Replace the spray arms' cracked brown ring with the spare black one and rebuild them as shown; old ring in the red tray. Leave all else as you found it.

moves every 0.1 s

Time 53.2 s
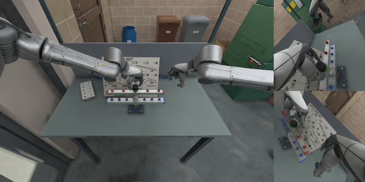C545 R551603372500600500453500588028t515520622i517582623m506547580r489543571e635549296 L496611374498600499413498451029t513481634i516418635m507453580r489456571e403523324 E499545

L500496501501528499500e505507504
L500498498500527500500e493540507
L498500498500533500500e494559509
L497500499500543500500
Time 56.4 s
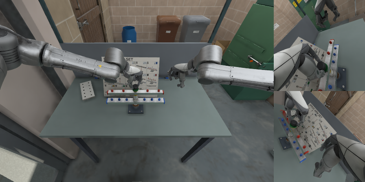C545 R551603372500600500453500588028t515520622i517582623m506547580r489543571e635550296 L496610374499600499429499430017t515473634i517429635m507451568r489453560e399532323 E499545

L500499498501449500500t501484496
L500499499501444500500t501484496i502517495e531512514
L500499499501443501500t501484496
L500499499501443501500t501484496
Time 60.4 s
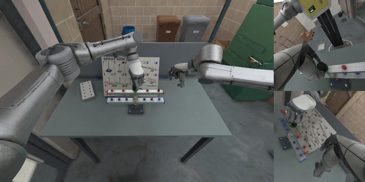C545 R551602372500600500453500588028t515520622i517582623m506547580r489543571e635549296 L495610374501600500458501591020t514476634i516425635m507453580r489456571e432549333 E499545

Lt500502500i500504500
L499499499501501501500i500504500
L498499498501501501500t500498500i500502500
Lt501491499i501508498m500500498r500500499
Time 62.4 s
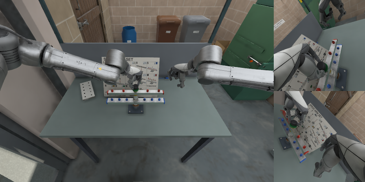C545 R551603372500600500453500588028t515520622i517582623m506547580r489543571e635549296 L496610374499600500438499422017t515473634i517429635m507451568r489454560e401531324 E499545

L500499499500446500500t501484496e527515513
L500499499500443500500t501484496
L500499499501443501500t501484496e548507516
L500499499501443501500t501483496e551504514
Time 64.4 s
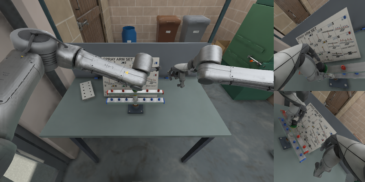C545 R551603372500600500453500588028t515520622i517582623m506547580r489543571e634549296 L495610375499600499534500406029t513481634i516418635m506453580r489456571e419536331 E499545

L498499498500556499500e455497487
L498500498500556499500
L499499498500556499500e465493486
L499499498500552499500
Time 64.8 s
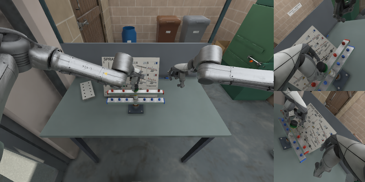C545 R551603372500600500453500588028t515520622i517582623m506547580r489543571e635550296 L496611374498600499455499411029t513481634i516418635m506453580r489457571e403533326 E499545

L499498498500546498500e493478493
L499499498499541498500e512463497
L499498499500535499500
L499497501501529499500e519479502
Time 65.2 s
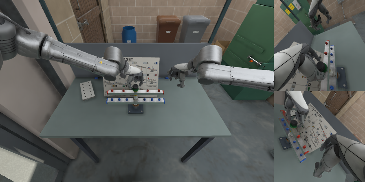C545 R551603372500600500453500588028t515520622i517582623m506547580r489543571e635549296 L496611374499600500412499453029t513481634i516418635m506453580r489457571e405520323 E499545

L500498500500526499500e502515505
L500498498500526500500e491542507
L497500498499532501500e493560509
L497500498499544500500
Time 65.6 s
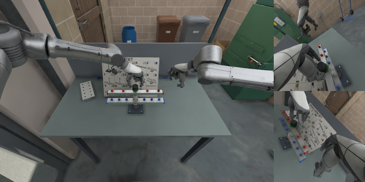C545 R551603372500600500453500588028t515520622i517582623m506547580r489543571e635550296 L496610375499600501400499492029t513481634i516418635m506453580r489457571e403533326 E499545

L498500497499553500500
L500499497500556500500e547530517
L500499497499552500500t501496500i500503500
L500499498499544501500t501495500i500505500
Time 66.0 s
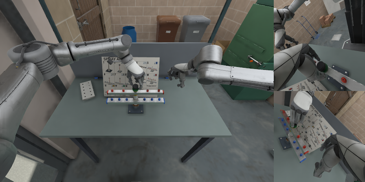C545 R551603372500600500453500588028t515520622i517582623m506547580r489543571e635549296 L496610374501600501423500564028t514480634i517418635m506453580r489457571e417546331 E499545

L498499498500535501500t501495500e547504508
L497499498500527502500t501496500i500505500
L497500498500519502500t501496500i500505500
L498501499500511502500t500501500i500505500
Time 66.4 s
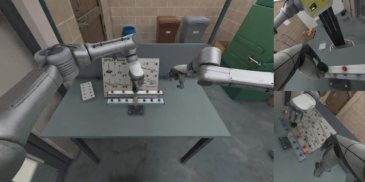C545 R551605372500600500453500588028t515520622i517582623m506547580r489543571e635551296 L495612374501600500456501590020t514476634i517425635m507453580r489457571e431550333 E499545

L499500499501505501500i500505500
L499499499501502501500i500502500
L498499499t501492499i500505499m500500499r500500499
L498499499500501501500t501486497i501510497m500500496r500500497
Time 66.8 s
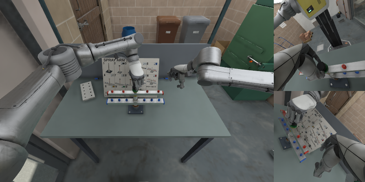C545 R551604372500600500453500588028t515520622i517582623m506547580r489543571e635550296 L495612374501600500460500592019t514476634i517427636m507453580r489457571e433549334 E499545

Lt501491498i501507498r500500497
L499499498500502500500t500492498i501507498m500500497r500500497
L499499498501489500500t500493499i501508498m500500497r500500497
L499499498501466500500t500492499m500500497r500500497e465497497
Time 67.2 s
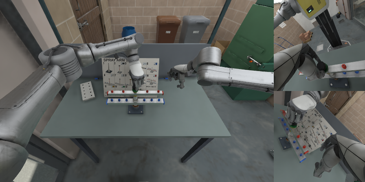C545 R551604372500600500453500588028t515520622i517582623m506547580r489543571e634550296 L495612374500600500456500590018t514474634i517428635m507453575r489457567e431550333 E499545

L498499499500449500500t500491499m500500497r500500497
L498499499500443499500t501489498i501508498m500500497r500499497
L499498499501443499500t501488497i501510497m500500497r500499497e449482486
L499499499501445499500t500487497i501513497m500500497r500499497
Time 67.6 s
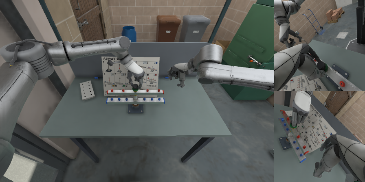C545 R551602372500600500453500588028t515520622i517582623m506547580r489543571e635549296 L496610374498600501406498534016t515473634i517428635m507453571r489456563e410542329 E499545

L500499499501449499500t501485496i502515496m500499497r500499498e474463487
L500498499501459498500t501484496i502516496e490456490
L499498499501467498500t501484496i502515496r500498499
L499499499500470499500t501483496m500499499
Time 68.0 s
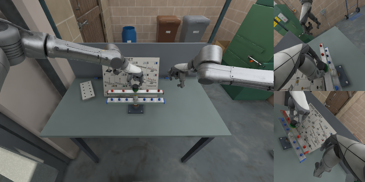C545 R551603372500600500453500588028t515520622i517582623m506547580r489543571e635549296 L496610375499600500404499472017t515474634i517429635m507452568r489454561e404525324 E499545

L499499497500468499500t501486497i501512497e494502498
L499499497501465500500t501484496i501513496
L499499498501461499500t501483496i502515496
L500499499501455499500t501484496
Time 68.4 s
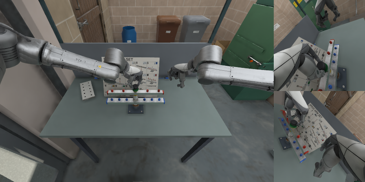C545 R551603372500600500453500588028t515520622i517582623m506547580r489543571e635549296 L496610374499600499430499429017t515473634i517428635m507451568r489453560e400530324 E499545

L500499499501448500500t501484496
L500499499501444500500t500484496e531513514
L500499499500443500500t501484496
L500499499500443501500t501484496e549503515
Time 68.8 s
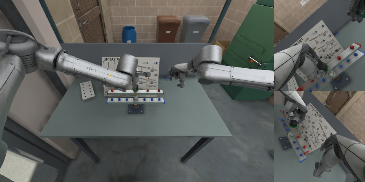C545 R551603372500600500453500588028t515520622i517582623m506547580r489543571e635549296 L495610375501600500500500400017t515474634i518429635m507451568r489453560e410536329 E499545

L500499499500443501500t501485496i501513496
L500498499500459502500t500493499i500506499
L500498499500481502500t500499500i500499500
L500499499500494501500t500500499
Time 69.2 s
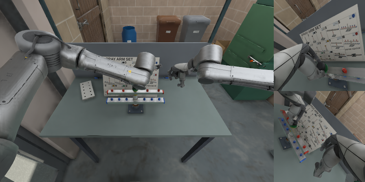C545 R551602372500600500453500588028t515520622i517582623m506547580r489543571e634549296 L495610375500600500555500416019t514475634i517428635m507451568r489453560e424538332 E499545

Lt500501500i501499500
L499499498499499501500
L499499498t500501500i501498500
Lt499504500i500494500m500501502r500501502
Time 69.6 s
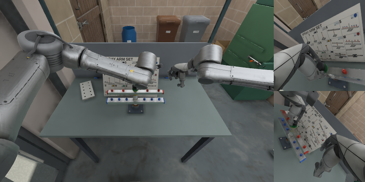C545 R551602372500600500453500588028t515520622i517582623m506547580r489543571e635549296 L495610375500600500557500418021t514476634i518427635m507451568r489453560e425538333 E499545

Lt499505500i499492500m500501506r500502505
Lm500501506r500501506
Li499497500m500500507r500501506
Lm500500506r500501505
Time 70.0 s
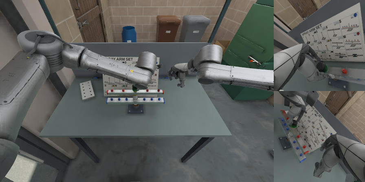C545 R551602372500600500453500588028t515520622i517582623m506547580r489543571e635549296 L495610375500600500556500417029t513481634i517419635m507452575r489455567e425538333 E499545

L499499499500501500500i499499500m500501505r500502504
L499499499500507500500
L499499499500526500500e478496496
L499500498500545499500m500500501r500500501
